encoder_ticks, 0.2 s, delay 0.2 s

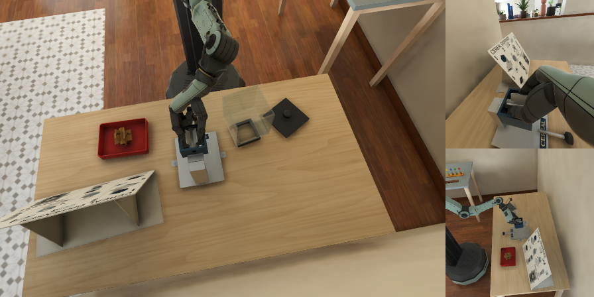R joints -22 28 78 -42 -78 111, 783 137 1014, 61 16 -78, 23 -97 -2, 11, tips 21 35 148, 21 75 149, 9 54 78, -14 51 70. Torso joints 749. Base. Camera 1094 282 1679, -39 -6 -92, -11 99 -3
1792,2369,2938,1566,1160,3312,11,21,35,148,21,75,149,9,54,78,-14,51,70,749,0,0,2048

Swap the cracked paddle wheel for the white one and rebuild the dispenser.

1792,2369,2938,1567,1159,3311,24,20,26,149,19,86,150,9,54,80,-14,50,72,749,0,0,2048
